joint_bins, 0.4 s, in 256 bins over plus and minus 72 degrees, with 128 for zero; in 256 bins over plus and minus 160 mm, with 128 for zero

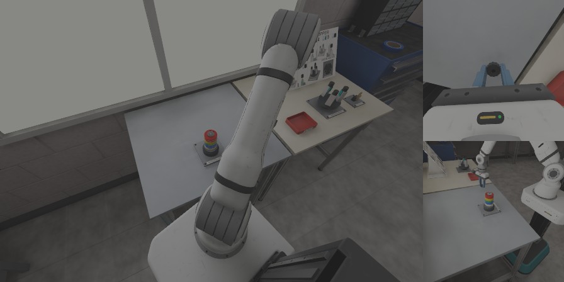R joints 66 41 110 0 29 -77, 265 -458 49, 0 0 -100, 19 -98 0, 30. Torso joints 532. Camera -19 102 755, 46 -38 -80, -64 -77 0

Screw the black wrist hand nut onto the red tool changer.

121 109 137 128 137 80 39 128
